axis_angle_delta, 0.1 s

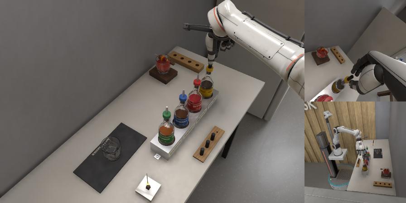R 628 -410 285, 1 -4 -100, 35 -94 4, 23, tips 21 45 177, 33 90 178, 10 90 178, -14 57 93, -30 55 84. Base. Camera 318 362 916, 42 -52 -74, -79 -61 -3

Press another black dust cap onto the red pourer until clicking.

position: -2.1 2.6 1.3; rotation: 0.38 0.92 -0.04 0.1; gripper: 2.2; thumb: 0.0 0.0 0.0; index: 0.1 -0.2 0.0; middle: -0.1 -0.2 -0.1; ring: 0.0 0.0 0.0; little: 0.0 0.1 0.0
